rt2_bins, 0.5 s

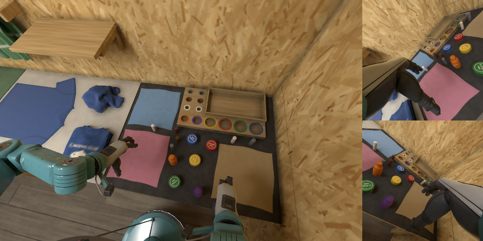R 381 -228 194, 0 0 -100, 100 2 0, 91, tips 15 -6 124, 21 99 126, 4 100 125. L 390 124 193, 0 0 -100, -100 0 0, 96, tips 15 12 123, 21 -106 124, 4 -106 125. Base. Camera 323 -157 781, 42 22 -88, 36 -93 -6

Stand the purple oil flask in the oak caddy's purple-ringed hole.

0 134 171 96 127 129 168 80 128 134 128 128 123 128 128 123 128 128 128 128 128 128 128 0 128 128 128 128 128 128 128 128 128 128 128 128
